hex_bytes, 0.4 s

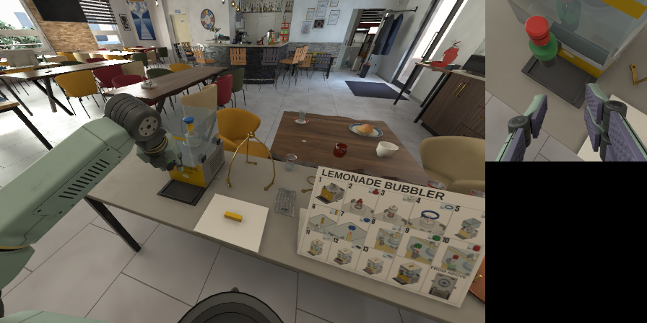R -235 342 408, -12 88 47, 97 0 24, 41. Base. Camera 579, 0 62 78, 100 0 0

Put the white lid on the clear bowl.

5E8A8C8BA9B67EA4FBA2A800800800
